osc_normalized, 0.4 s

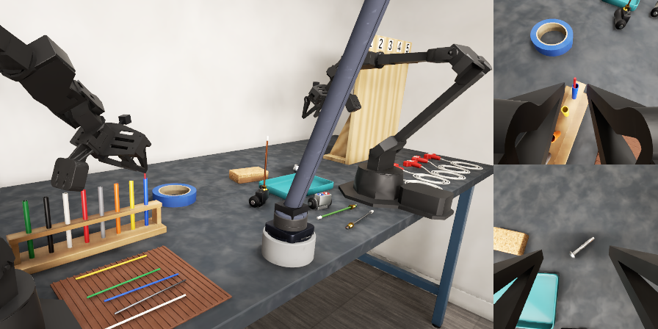R 320 -470 1001, 54 4 -84, 7 -100 -1, 66. L 238 184 941, 24 -66 -72, -94 -35 1, 22. Camera -379 484 1140, 70 -67 -26, -68 -73 5

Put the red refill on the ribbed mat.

[0.000, 0.000, 0.000, 0.000, 0.000, 0.000, -1.00, 0.035, -0.089, -0.048, -0.027, -0.031, -0.003, 0.33]
